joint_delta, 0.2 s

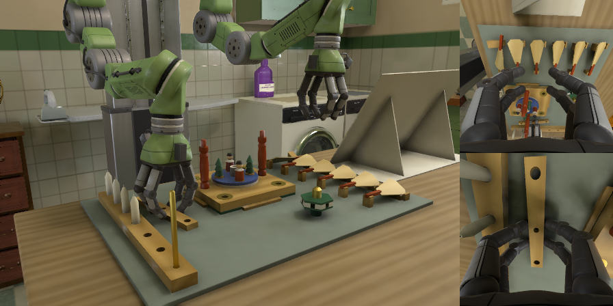R joints -5 -13 50 59 136 116 45, 479 -186 25, 1 -8 -100, -18 98 -8, 27, tips 18 -21 146, 18 22 146, -18 21 146, -18 -21 146. L joints 7 -18 72 60 68 -152 -121, 477 227 173, 0 -7 -100, 100 0 0, 38, tips 18 27 147, 18 -27 147, -18 -27 147, -18 27 147. Torso joints 826. Base. Camera 1112 -437 309, -82 52 -25, 54 84 -1

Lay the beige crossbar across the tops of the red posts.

R499499498501499496503477t500530485i500458476m500459476r500540476 L500499501500501499501501t500500500i500500500m500500500r500500500 B500500500
